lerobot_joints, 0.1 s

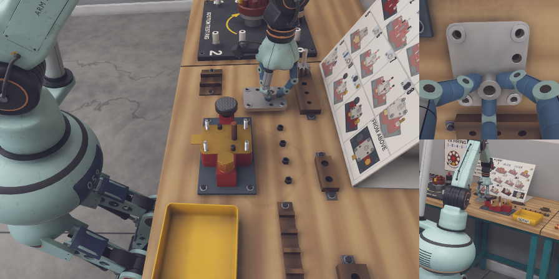R joints -21 28 88 -4 56 -44, 478 193 851, -5 0 -100, 38 92 -2, 19, tips 0 -18 146, 16 9 146, -15 8 146. Torso joints 162. Base. Camera 467 -460 1359, -16 67 -72, 98 17 -7
{"j1.pos": -21.2, "j2.pos": 27.9, "j3.pos": 88.4, "j4.pos": -3.9, "j5.pos": 55.9, "j6.pos": -44.4, "grip.pos": 14, "thumb_x.pos": 0.0, "thumb_y.pos": -17.7, "thumb_z.pos": 145.7, "index_x.pos": 15.9, "index_y.pos": 8.6, "index_z.pos": 146.2, "middle_x.pos": -14.9, "middle_y.pos": 8.4, "middle_z.pos": 146.0, "t1.pos": 162.4, "forward.pos": 0.0, "left.pos": 0.0, "turn_left.pos": 0.0}

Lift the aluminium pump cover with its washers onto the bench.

{"j1.pos": -21.1, "j2.pos": 28.0, "j3.pos": 88.3, "j4.pos": -3.8, "j5.pos": 55.9, "j6.pos": -44.4, "grip.pos": 3, "thumb_x.pos": 0.0, "thumb_y.pos": 5.2, "thumb_z.pos": 132.8, "index_x.pos": -14.9, "index_y.pos": -7.6, "index_z.pos": 123.3, "middle_x.pos": 14.6, "middle_y.pos": -7.6, "middle_z.pos": 124.3, "t1.pos": 162.4, "forward.pos": -0.1, "left.pos": 0.2, "turn_left.pos": 0.0}
